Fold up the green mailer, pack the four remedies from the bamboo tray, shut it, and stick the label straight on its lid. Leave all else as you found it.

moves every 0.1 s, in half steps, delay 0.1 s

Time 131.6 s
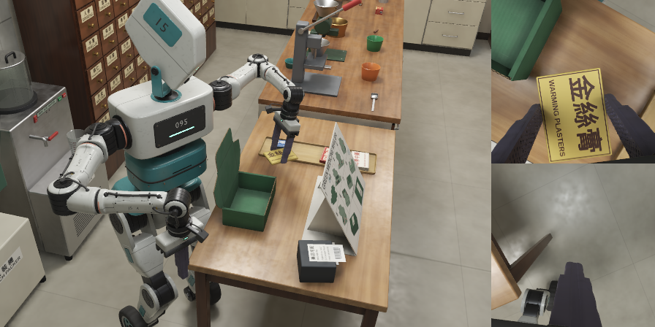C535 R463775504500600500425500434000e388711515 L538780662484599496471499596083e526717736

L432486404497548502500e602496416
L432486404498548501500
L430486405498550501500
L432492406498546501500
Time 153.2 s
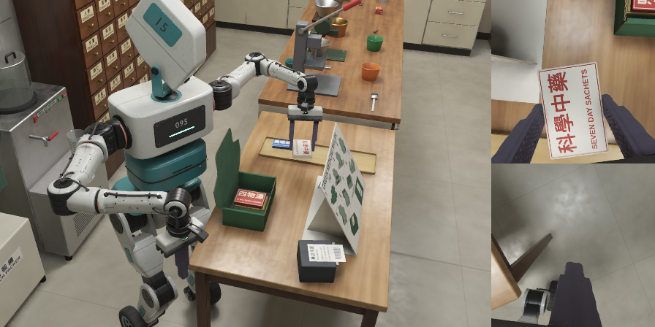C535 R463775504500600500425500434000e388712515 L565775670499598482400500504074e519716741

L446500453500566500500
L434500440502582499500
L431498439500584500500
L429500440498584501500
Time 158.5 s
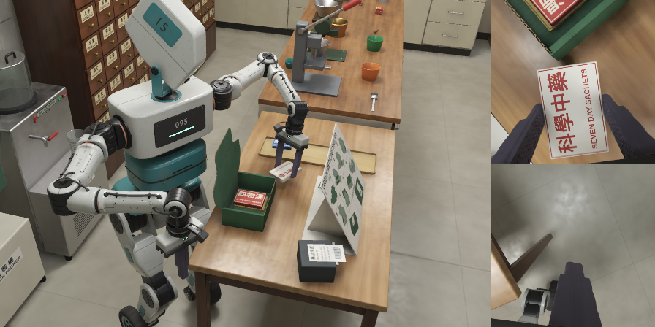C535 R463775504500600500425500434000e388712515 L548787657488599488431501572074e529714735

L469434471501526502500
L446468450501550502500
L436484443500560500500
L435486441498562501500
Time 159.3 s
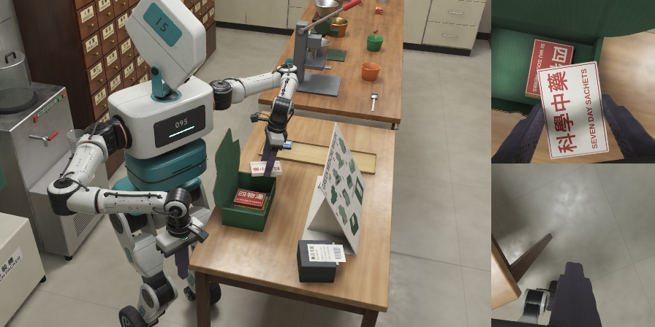C535 R463775504500600500425500434000e388711515 L524776635483599501503499600074e553717707

L447524452498540501500e537504408
L458540463498522501500
L477530479498510501500
hold
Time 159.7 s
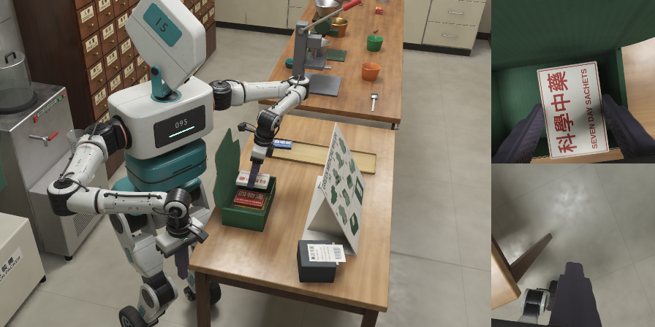C535 R463775504500600500425500434000e388712515 L515782627484599505524499597074e559719693

hold
hold
L500530500
L500560500
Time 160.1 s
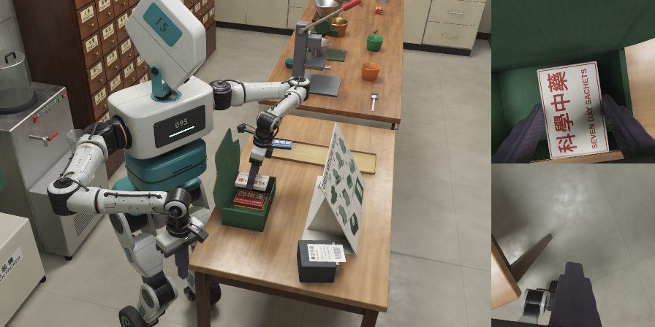C535 R463775504500600500425500434000e388712515 L515785627483599504524500597074e559720692

L500572500
L500566500
L500546500
L500526500500500500515
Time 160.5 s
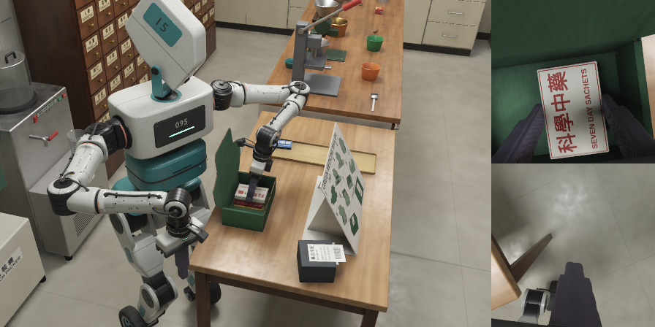C535 R463775504500600500425500434000e388712515 L515799627483598504524500597074e558726691

L500510500
hold
hold
hold
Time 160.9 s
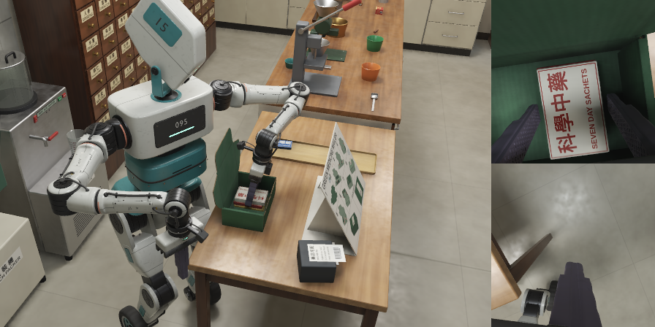C535 R463775504500600500425500434000e388712515 L515800627483598504524500597089e558726691

hold
L500464500
L500428500499500498497
L504418499497500492500
L512422499498500487500
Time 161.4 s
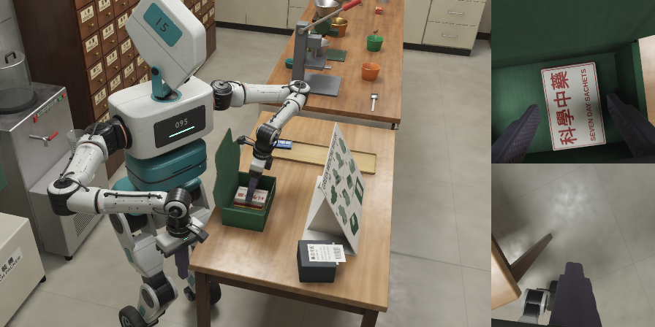C535 R463775504500600500425500434000e388712515 L515790627485599503524500597089e559722692

L531434495498500484500
L553452491497500482497e501472502
L570476494498500487500
L576496502499494491500
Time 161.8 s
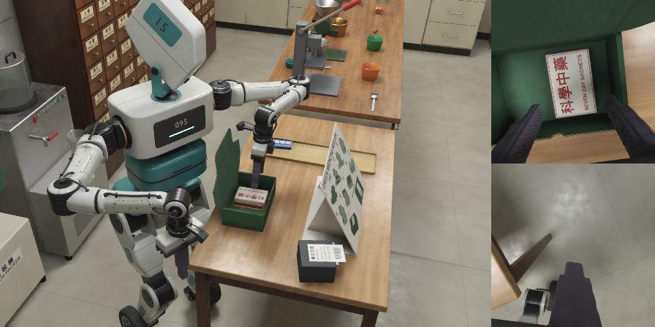C535 R463775504500600500425500434000e388712515 L523777625497600501524500597083e558717693

L568506525499466496500
L554510550500436497497
L538510569500422497500
L522510578502420499500
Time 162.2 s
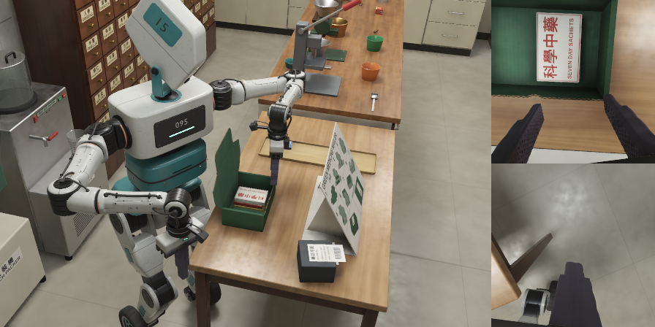C535 R463775504500600500425500434000e388712515 L536778631499600500498500600080e554717704

L516510580502420499500
L516510580502420499497
L516510580500420500500
L515510578500422500500e423496574
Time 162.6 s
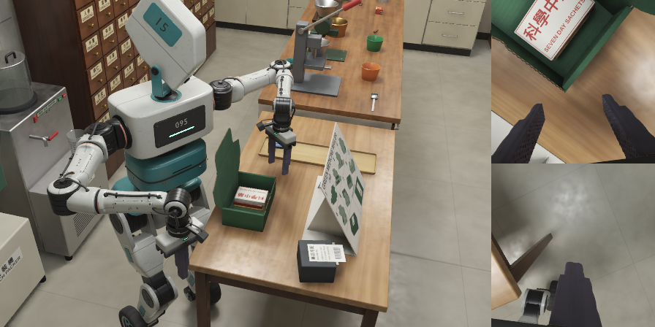C535 R463775504500600500425500434000e388712515 L541781649500600500440500580077e541716724

L513510579503422500500
L516508580503420500500
L516510580500420500500
L515510581500422500497e417496539
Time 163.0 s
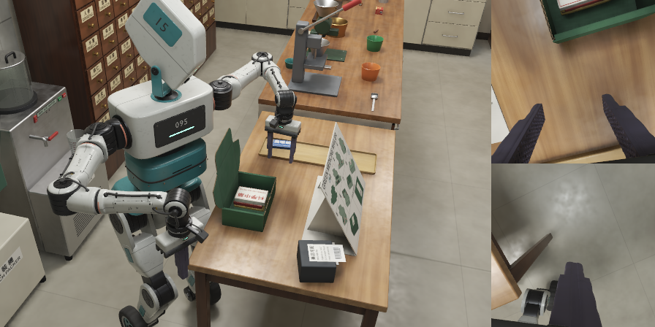C535 R463775504500600500425500434000e388712515 L545783669500600500402500522077e518713741

L515508581503422500500e425496530
L516508580502420499500e429496522
L516510580502420499500e431498521
L516510580500422500500e438496513
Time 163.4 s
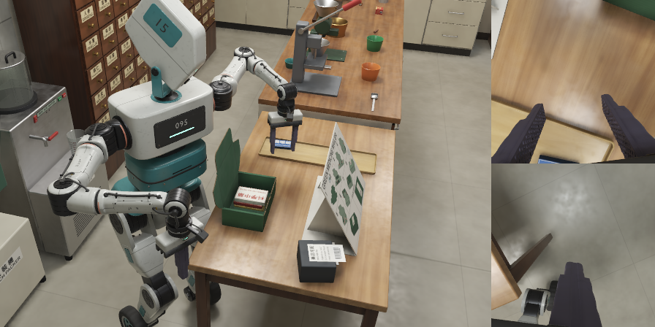C535 R463775504500600500425500434000e388711515 L548785687500600500408500461074e501713747

L516510580501422502500e451494508
L516508580503422500500e459500505
L516510580505422504500e477494502
L514510574506426508500e491498501
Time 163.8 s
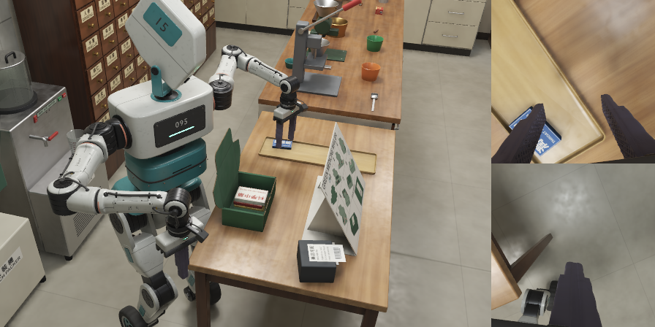C535 R463775504500600500425500434000e388712515 L552788705499600500447500415074e492712749

L510506545505454506500e498494501
L503502515501486502500e500498500
hold
hold
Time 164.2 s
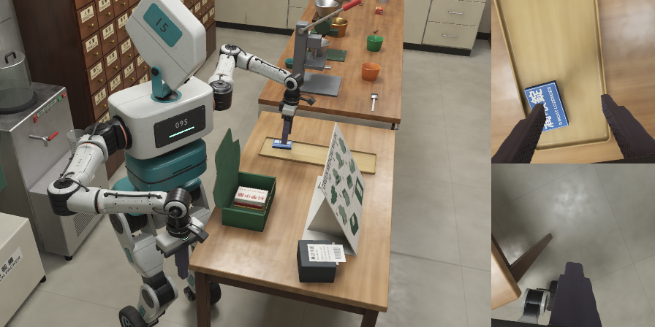C535 R463775504500600500425500434000e388712515 L553788713495600501473500404074e492712749

L506506532504488512500
L513510565505476524500
L506516560504482526500
L496516538505494524500
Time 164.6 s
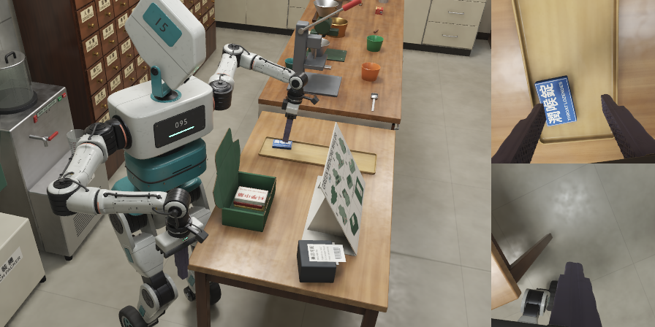C535 R463775504500600500425500434000e388712515 L555790721483599502484499401074e499710747

L493510518503500515500
hold
hold
L500500500502500499500
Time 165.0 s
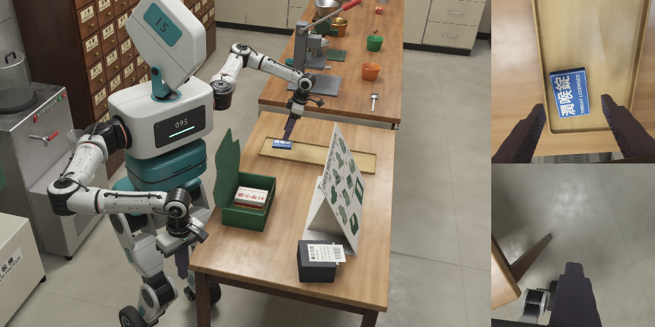C535 R463775504500600500425500434000e388712515 L554792725474597503485499401074e502710747

hold
L498504501500500500488
L487526502
L475548503
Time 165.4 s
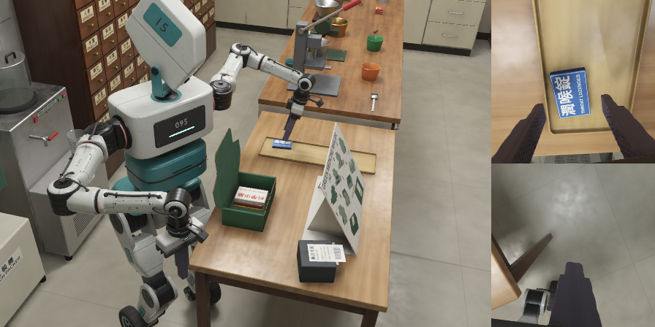C535 R463775504500600500425500434000e388712515 L553793725475597504485500401074e501710747

L482550503e492514503
L493542500
L500532500
L500520500
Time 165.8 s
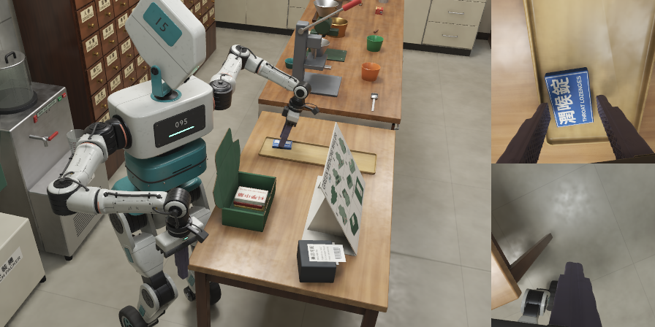C535 R463775504500600500425500434000e388711515 L550803725474597504485500401062e501712747

L500510500
hold
hold
L500500500500500500460
L500500500500500500460
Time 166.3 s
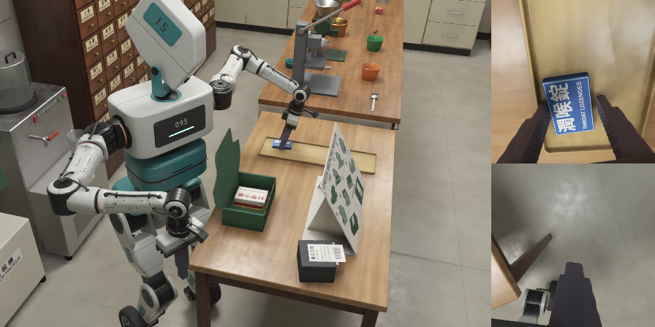C535 R463775504500600500425500434000e388711515 L550805725474597504485500401062e502712747

L500500500500500500460
L500500500500500500490
L500500500500500500490
L500500500500500500490
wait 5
L500486500
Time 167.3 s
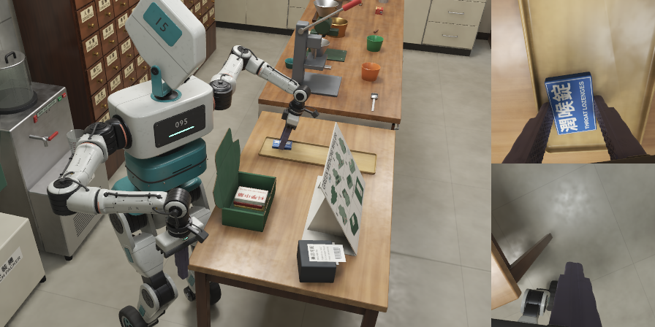C535 R463775504500600500425500434000e388711515 L550805725474597504485500401054e502712747

L499466498
L496434488
L492410471500502500500e484486502
L478424439501504502500e493488500
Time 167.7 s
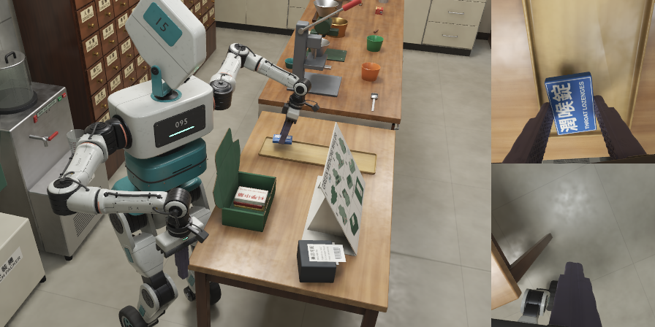C535 R463775504500600500425500434000e388711515 L549792722475597504484500401054e498709747

L466454406e510496497
L460474391500502503500e522502496
L459482386498504501500e536502491
L458486385e547508490
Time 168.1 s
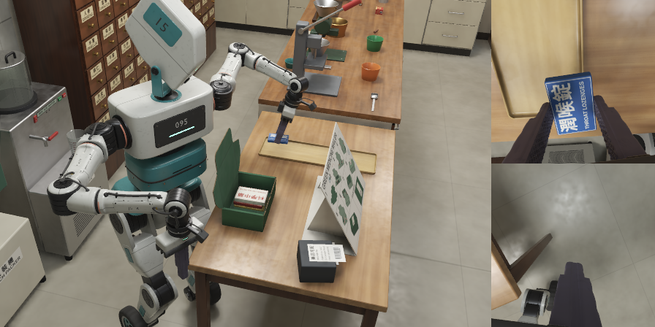C535 R463775504500600500425500434000e388712515 L542785703475597506482501402054e501709747

L458486385498502501500e565510480
L458486385497502502500e576514475
L458486385497502502500
L458486385498502501500
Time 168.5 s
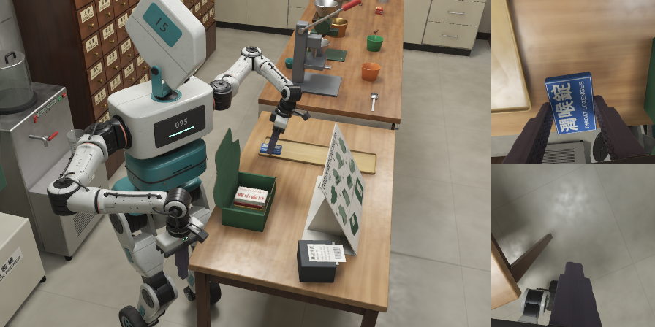C535 R463775504500600500425500434000e388711515 L532781675475597506480501402054e520711740

L458486385498502501500
L458484385498504501500
L458486385
L459488384498502501500
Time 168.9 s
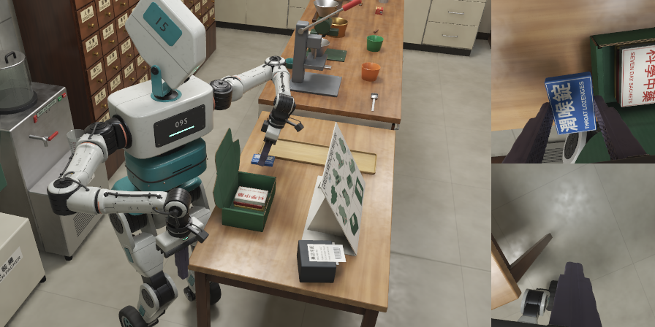C535 R463775505500600500425500434000e388711515 L524778653476597507477501403054e538714727

L459492386
L465516402
L472538421
L483530456497500502500
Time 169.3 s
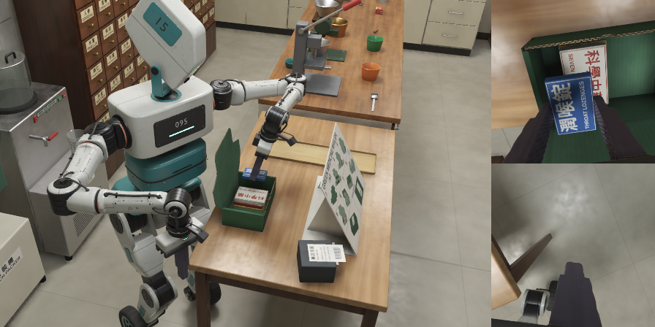C535 R463775504500600500425500434000e388711515 L515781629475597507477501403054e558721694

L494512485
hold
hold
L500522500
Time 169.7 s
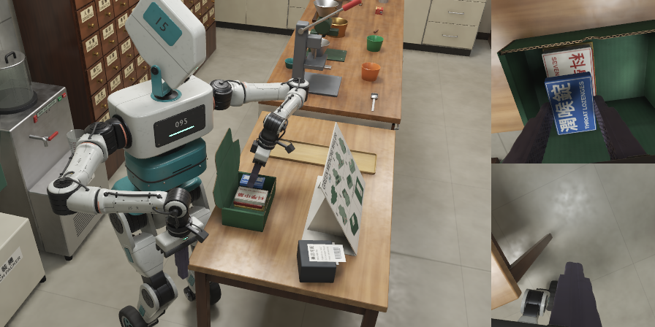C535 R463775505500600500425500434000e388711515 L514782627475597506477500403054e558722693

L500546500e499508498
L500554500
L502550499499500498500
L500538500
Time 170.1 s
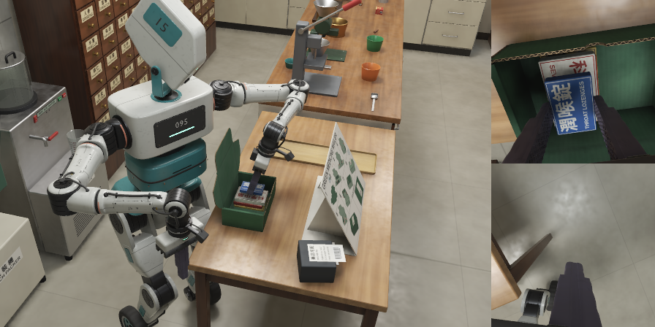C535 R463775504500600500425500434000e388712515 L515792627474596506476500403054e558724693

L500522500500500500515
L500510500
hold
hold
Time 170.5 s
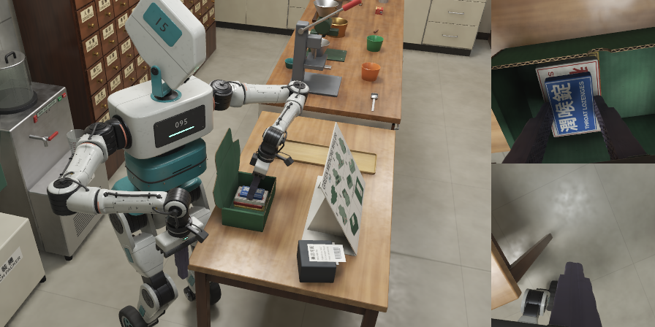C535 R463775504500600500425500434000e388712515 L515796627475597506476500403066e558726693

hold
hold
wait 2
L502456499500500500493
L504414499499504498486
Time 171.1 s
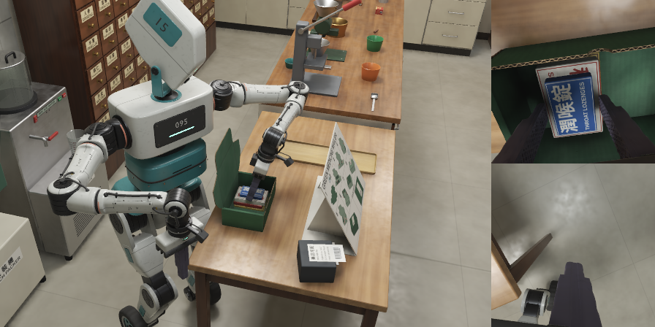C535 R463775504500600500425500434000e388712515 L514795627474596506476500403069e558724693

L524410505495516489500
L547426510490530480483
L571450515488536474500
L589474519488538474500
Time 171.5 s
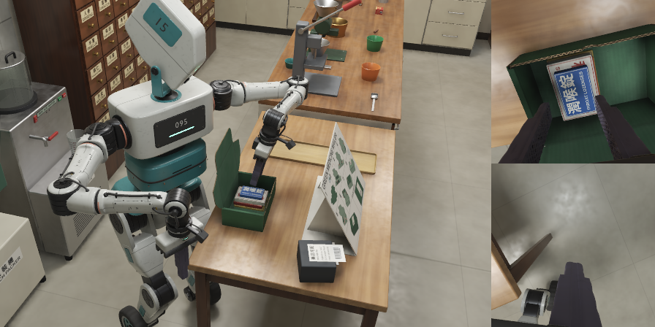C535 R463775504500600500425500434000e388712515 L520778628483599504465498406052e558720695

L597486521488538474500
L591490520489534475500
L554496513494522485500
L518500504
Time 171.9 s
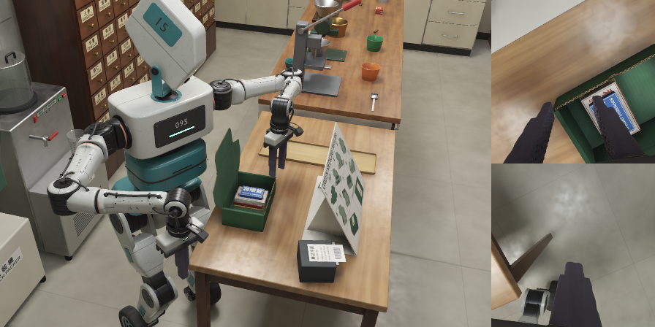C535 R463775505500600500425500434000e388712515 L541774633504600496438499421052e552717709

L502500499500500497500
hold
hold
B500500501
